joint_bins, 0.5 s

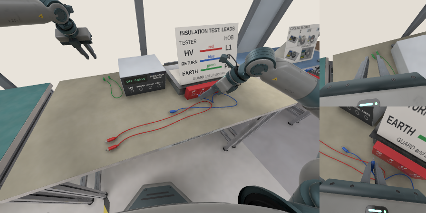R joints 66 66 -49 131 -97 83 24, 538 -281 79, 40 30 -87, 61 -80 0, 13. L joints 123 38 -120 80 -87 62 47, 816 329 200, 54 6 -84, 11 -99 0, 30. Torso joints 580. Base. Camera 134 -9 455, 68 -7 -73, -10 -99 0

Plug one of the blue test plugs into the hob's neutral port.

117 134 124 131 93 137 188 0 128 128 128 128 128 128 128 59 128 128 128 128
